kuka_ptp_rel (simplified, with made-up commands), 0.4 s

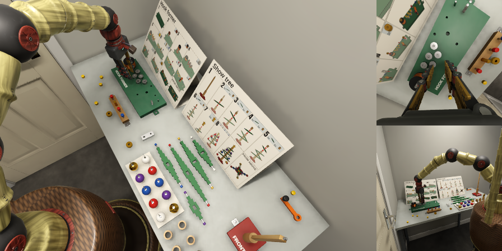R joints -37 41 23 64 -5 52 -71, 625 419 85, 5 -6 -100, -93 -37 -2, 32. Torso joints 244. Base. Camera 350 -272 877, 32 33 -89, 73 -69 1

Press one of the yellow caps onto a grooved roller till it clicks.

PTP_REL {A1 -6.46, A2 1.85, A3 -0.58, A4 -2.09, A5 2.52, A6 1.14, A7 31.43}
